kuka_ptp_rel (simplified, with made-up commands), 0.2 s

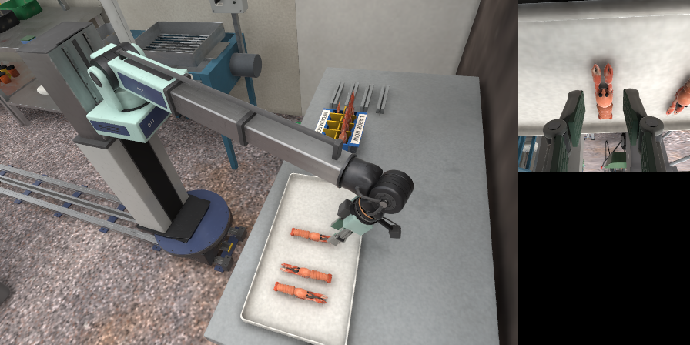R joints 16 86 241 247 -10 -112 -20, 852 -264 57, -47 -3 -88, 5 -100 0, 36. Torso joints 700. Base. Camera 929 -712 799, -35 59 -73, 92 37 -15

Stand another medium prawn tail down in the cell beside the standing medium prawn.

PTP_REL {A1 0.01, A2 -0.96, A3 0.6, A4 0.6, A5 0.06, A6 0.96, A7 0.17}
